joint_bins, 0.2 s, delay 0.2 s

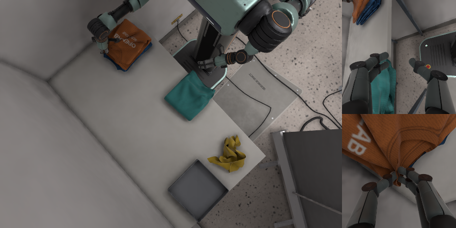R joints 1 10 97 3 -93 -49, 440 -315 83, 8 -11 -99, 64 77 -3, 0, tips 0 -11 146, 12 5 147, -12 4 147. L joints -65 -3 107 77 -35 -83, 98 93 45, 49 -55 -68, -78 6 -62, 43, tips 0 31 146, 12 -30 147, -12 -30 146. Torso joints 870. Base. Camera 513 274 1322, -7 -7 -99, -74 68 0

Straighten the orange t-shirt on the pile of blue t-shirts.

129 129 124 128 132 127 0 128 128 128 128 128 128 128 128 128 128 128 128 128 128 128 88 128 128 128 128 128 128 128 128 128 128 128 128 128
